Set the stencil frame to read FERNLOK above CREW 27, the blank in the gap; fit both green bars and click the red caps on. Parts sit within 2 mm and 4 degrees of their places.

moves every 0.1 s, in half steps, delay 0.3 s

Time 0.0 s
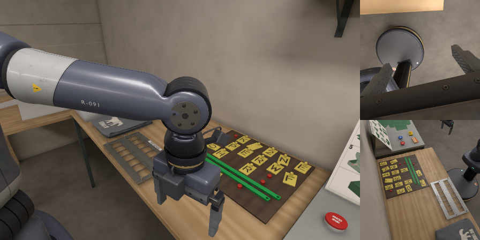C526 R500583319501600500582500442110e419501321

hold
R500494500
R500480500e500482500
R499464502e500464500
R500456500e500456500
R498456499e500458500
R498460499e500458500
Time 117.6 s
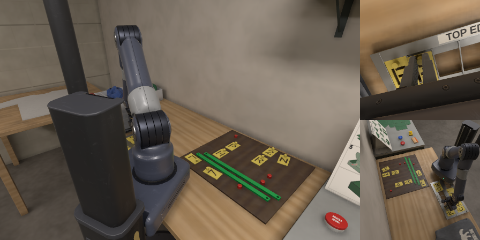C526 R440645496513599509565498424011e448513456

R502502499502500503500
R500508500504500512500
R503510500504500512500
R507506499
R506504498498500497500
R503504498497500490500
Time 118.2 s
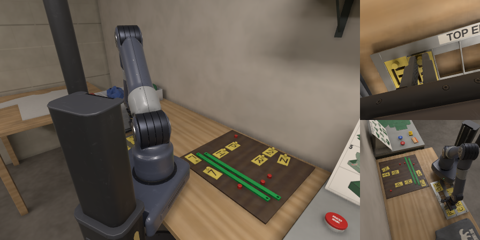C526 R440647496508599511565503424011e449513456

R503504498496500488500
hold
hold
R503500498502500499515
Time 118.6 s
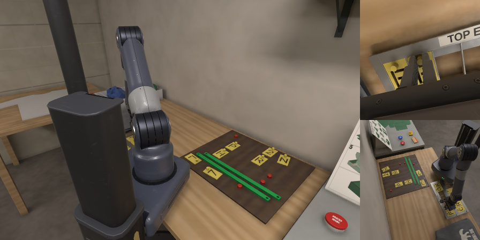C526 R440648496512599509565499424011e447514457

hold
hold
hold
R500494500500500500506
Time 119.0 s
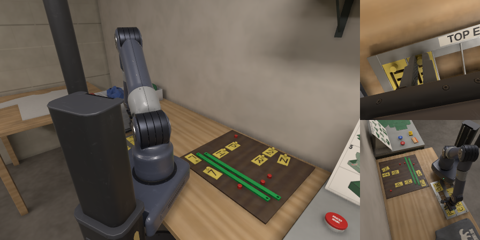C526 R440648496513599509565499424020e447514457

R502478499498500501500
R507460497
R535448490498500501500
R566448480498500501500
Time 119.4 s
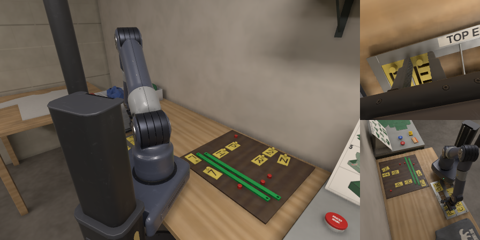C526 R440647496513599509565498424032e448513456

R590462474497500502500
R600478471
R604490470498500501500
R604496470498500501500
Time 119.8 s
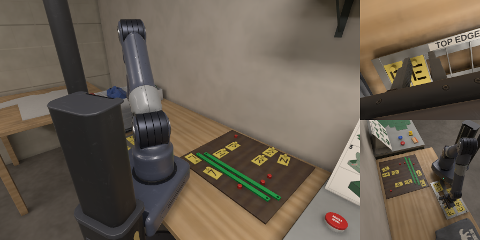C526 R450637493512599508565498424032e458504449

R604498470498500501500
R604498470498500501500
R603498469
R604498470498500501500
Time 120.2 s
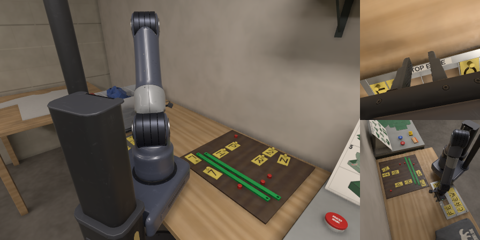C526 R476635487510599506565498424032e472501447

R603500472
R604500470498500501500
R604500470
R603498472498502501500
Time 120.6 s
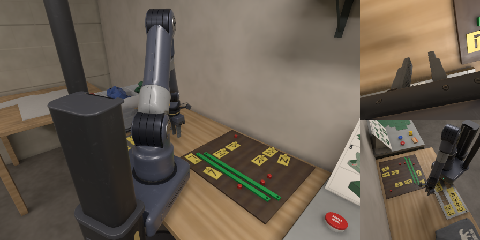C526 R496635481508600505565499424032e485500444

R604498470
R604500470498500501500
R604500470
R603500472497500500500
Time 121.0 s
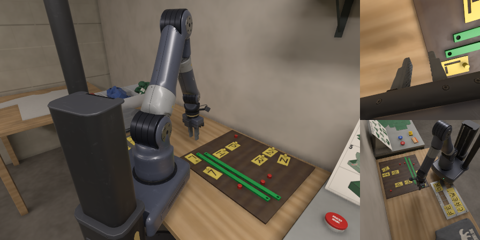C526 R519635475507600504565499424032e499501439

R603500472497500500500
R603500472498500501500
R604498470498500501500
R602500470
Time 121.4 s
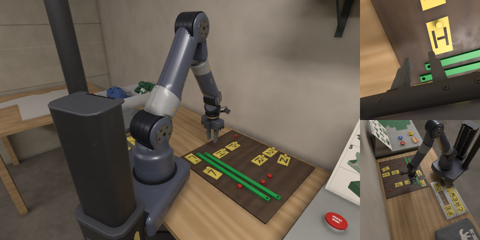C526 R542635469506600503565499424032e512504435

R602500470498500501500
R603500472
R600504471497500500500
R598508472497500500500
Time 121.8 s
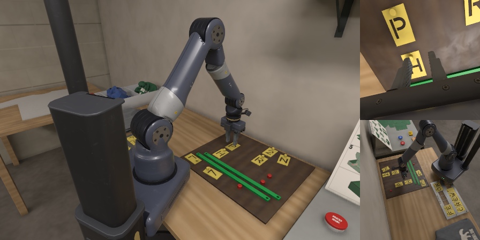C526 R565635462504600502565499424032e524510431

R596518472498500501500
R587528474
R554534485
R522534492
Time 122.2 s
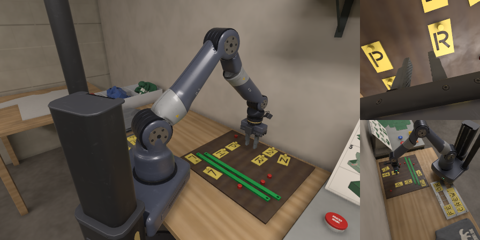C526 R588637456503600501565498424032e536519428

R506522498499500498500
hold
hold
hold
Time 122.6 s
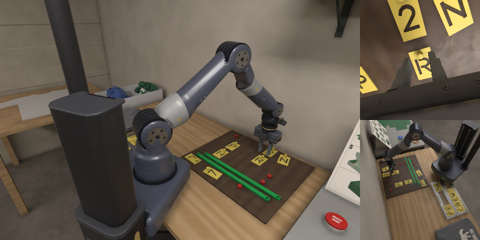C526 R598644453502600500565499424032e542527428

hold
R497498500
R496498501
hold
hold
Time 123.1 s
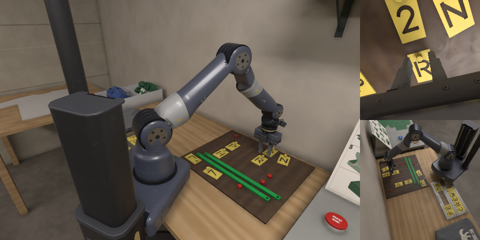C526 R598644453503600500565498424032e542527428

R499498498
hold
R499500498
R498508497
R496516498
R496518498500502500500
R496516498
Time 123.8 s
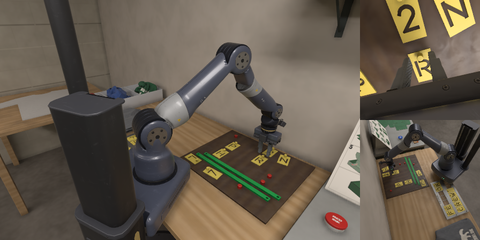C526 R598644454503600500565498424032e542527428

R499510498
hold
hold
R499498498500500500475
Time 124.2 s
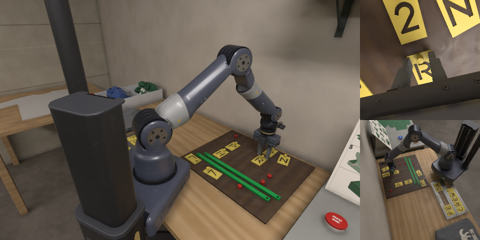C526 R597648453503600500564498423032e543529429

hold
hold
hold
hold
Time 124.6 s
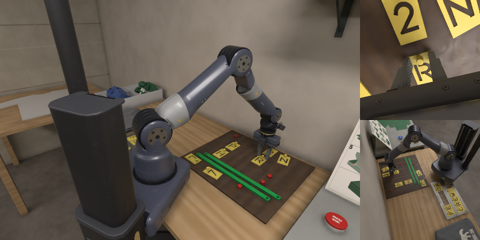C526 R597649453503600500564498423025e543529429

hold
R497496500
R497478500
R493458501
R462446507
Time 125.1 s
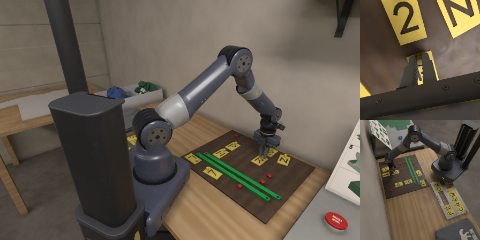C526 R597648453503600500564498423011e543529429

R430446515
R408460520
R398478523
R393490524
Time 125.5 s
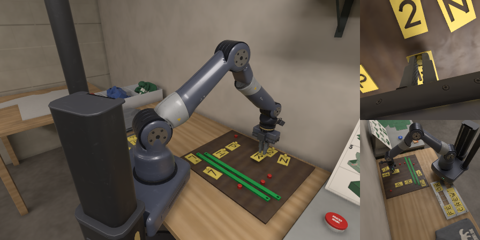C526 R592640455503600500564498423011e536519428

R393496524
R391498523
R392498522
R395498523
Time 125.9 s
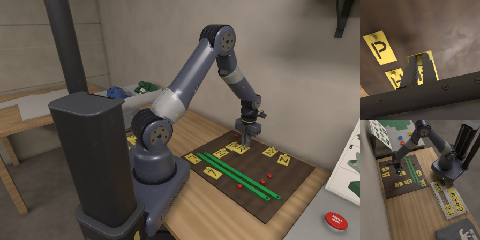C526 R569635460503600500564498423011e523510431

R393498524
R393498524
R393500524
R391500523
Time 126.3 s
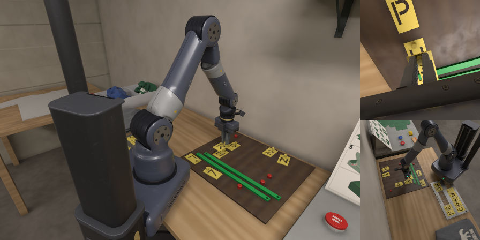C526 R546635465503600500564498423011e511504435

R392498522
R395498523
R395500523
R396500524
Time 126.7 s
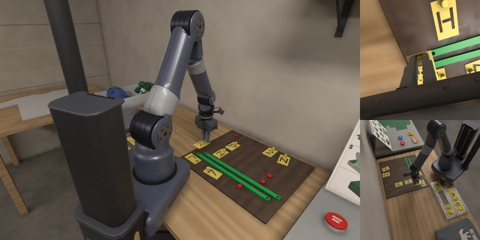C526 R522635470503600500564498423011e498501439

R395498525501498502500
R392498525
R392500525
R393500524
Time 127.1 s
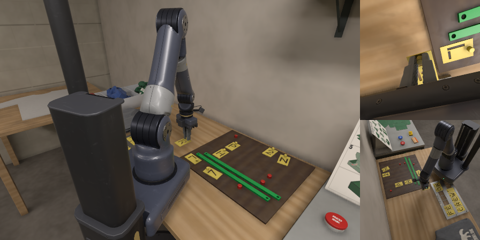C526 R498635475503600500564498424011e485500443

R393502524
R395506525
R396510527
R401524523
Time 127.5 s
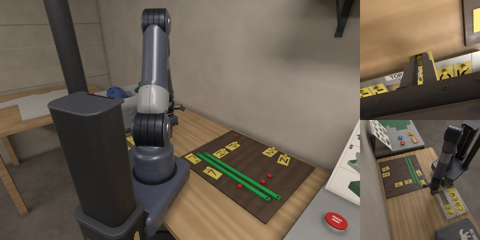C526 R474635480503600500565498424011e471500446

R414536520500500500500
R447544514
R483540504
R500524500
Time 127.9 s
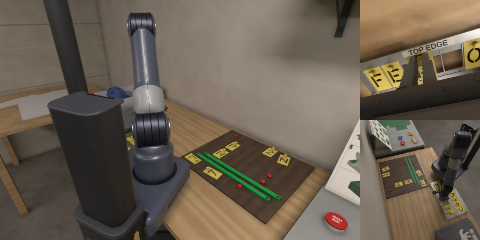C526 R452639485503600500565498424011e458506451

hold
hold
hold
hold
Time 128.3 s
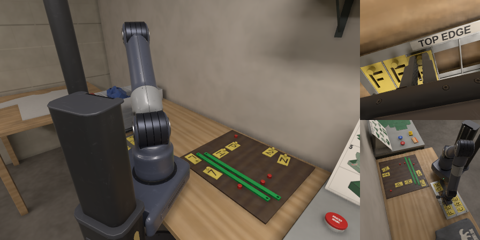C526 R447646486503600500565498424011e455510455

hold
R503498498
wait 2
R502500499
hold
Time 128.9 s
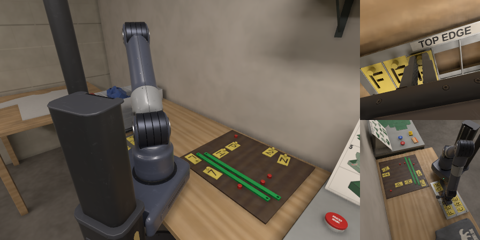C526 R448646486503600500565498424011e455510455

R502500499500500503500
R500504497502500512500
R500508497501500517500
R504506499502500512500
R507502499501500502500
R506502498498500491500
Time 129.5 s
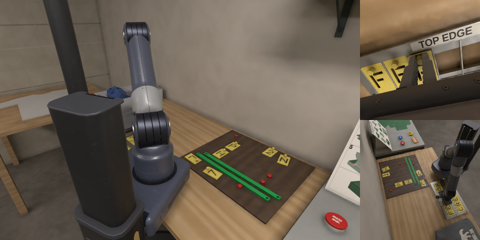C526 R448647486497600500565502424011e458510457

R503504498497500484500
R503502498500500487500
hold
hold
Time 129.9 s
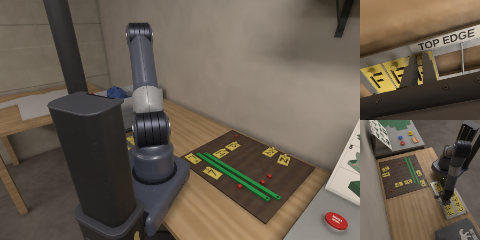C526 R448648486499600500565501424011e456511457

R503500498499500498515
hold
hold
hold
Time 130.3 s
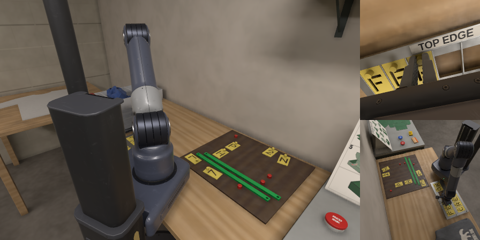C526 R448648486502600500565499424012e456511457

R499494498500500500506
R502478499
R509458498
R539448492502500499500
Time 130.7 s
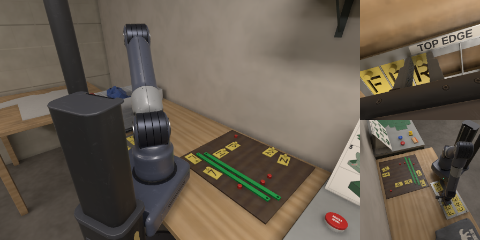C526 R448648486503600499565498424032e455511457

R571448487502498499500
R595462481500496500500
R603478479500496500500
R609490479502496499500
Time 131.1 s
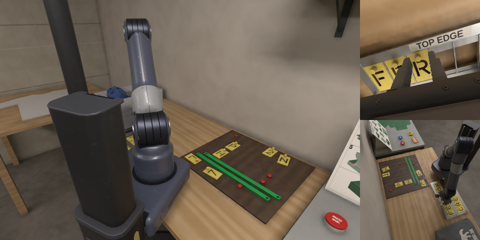C526 R454639485503600500565498424032e462504449

R611496478502496499500
R611498478502496499500
R609500479500496497500
R608500478500496497500
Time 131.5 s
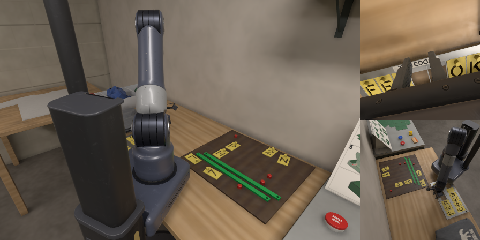C526 R477635481503600501568499426032e476500445

R609500479502494499500
R611500478
R609502479500496497500
R610502481500494497500
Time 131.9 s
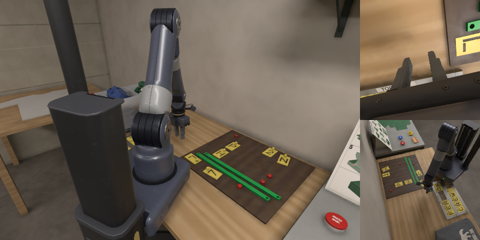C526 R501635477504600502570499429032e490500442

R609500479
R611500478500496497500
R609500479500496497500
R609500479502496499500
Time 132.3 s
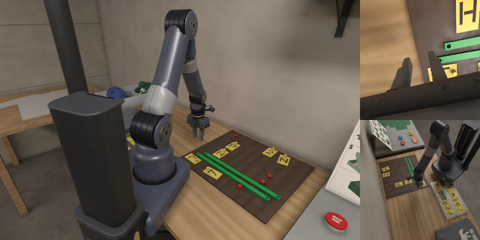C526 R525635473504600503573499431032e503502438

R609500479502496499500
R607500481500496497500
R607500481500496497500
R606500479500496497500
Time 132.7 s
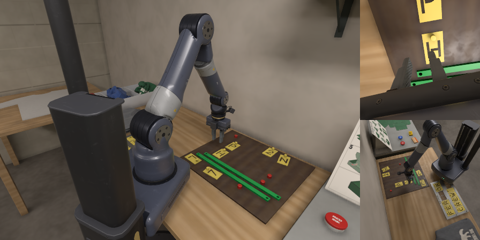C526 R549635468505600504575499433032e515506434

R608500478502496499500
R606500479502496499500
R608500478500496497500
R609500479500496497500
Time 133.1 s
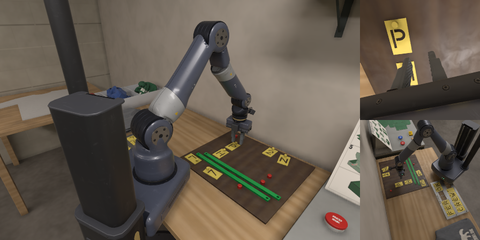C526 R573635464506600504577499436032e527513431

R607500481502494499500
R606504479
R605508477500496497500
R602518480500496497500
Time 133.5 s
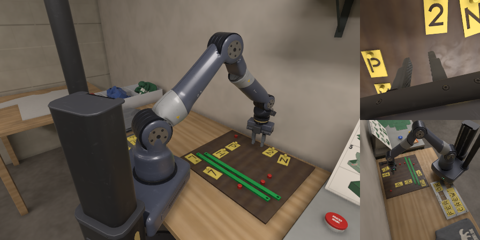C526 R597635460506600505579499439032e539523428

R590526484502496499500
R558534489
R525534496
R507520499
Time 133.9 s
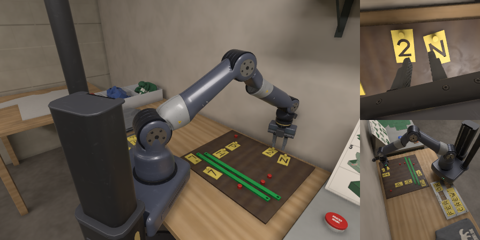C526 R620638456506600506581499441032e551539425

hold
hold
hold
hold
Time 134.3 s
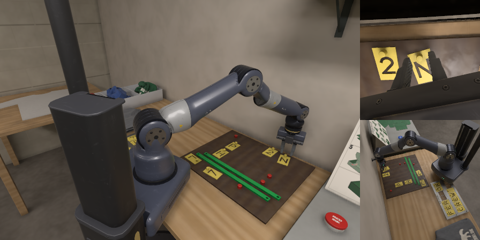C526 R626644455506600506581499442032e553545425

hold
R494498499
hold
R497496500
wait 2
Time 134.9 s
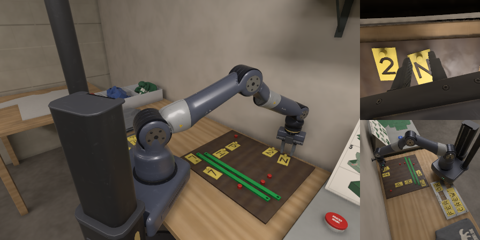C526 R625644455506600506581499442032e553545425

R499506498
R499514498
R497518500
R497514500
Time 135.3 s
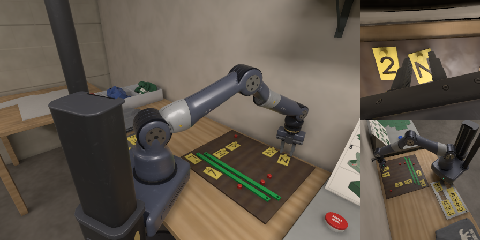C526 R626644455506600506581498442032e553545425

R497508500
hold
hold
R499498498500500500475
